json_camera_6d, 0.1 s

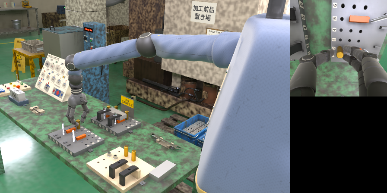R -390 142 1632, -3 92 38, -69 26 -68, 25, tips 0 -24 177, 15 23 178, -15 24 178. Base. Camera 825, 4 -92 -38
{"arm": {"position": [-0.390, 0.142, 1.632], "rotation": [0.725, 0.281, -0.629, -0.689, 0.261, -0.676], "gripper": 0.025, "thumb": [0.000, -0.024, 0.177], "index": [0.015, 0.023, 0.178], "middle": [-0.015, 0.024, 0.178]}, "base": [0.000, 0.000, 0.000]}

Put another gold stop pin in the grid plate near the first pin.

{"arm": {"position": [-0.390, 0.138, 1.630], "rotation": [0.725, 0.281, -0.629, -0.689, 0.261, -0.676], "gripper": 0.025, "thumb": [0.000, -0.024, 0.177], "index": [0.015, 0.024, 0.178], "middle": [-0.015, 0.023, 0.178]}, "base": [0.000, 0.000, 0.000]}
